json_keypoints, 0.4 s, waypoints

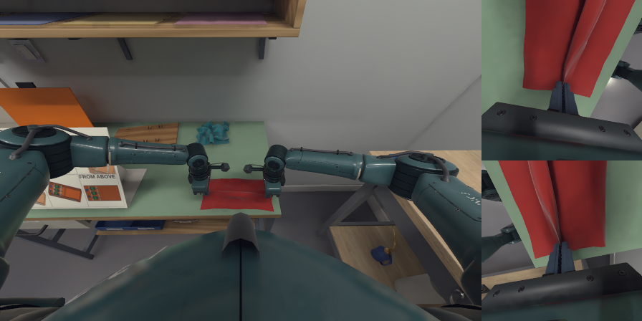R 432 -106 20, -1 0 -100, 100 0 -1, 3. L 442 136 20, 1 1 -100, -100 0 -1, 3. Base. Head 0 48. Camera 108 0 576, 67 0 -74, 0 -100 0
{"right": {"points": [432.7, -106.4, 139.7, 420.1, -105.8, 19.8, 443.0, -105.9, 19.6]}, "left": {"points": [441.4, 134.9, 140.0, 430.9, 136.4, 19.9, 453.4, 136.4, 20.1]}, "base": [0.0, 0.0, 0.000], "head": [0.000, 0.837]}

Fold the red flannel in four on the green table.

{"right": {"points": [435.2, -106.4, 135.9, 421.5, -105.8, 16.1, 446.8, -105.9, 15.8]}, "left": {"points": [444.0, 134.9, 135.8, 434.8, 136.4, 15.7, 454.8, 136.4, 15.8]}, "base": [0.1, 0.1, 0.000], "head": [0.001, 0.837]}
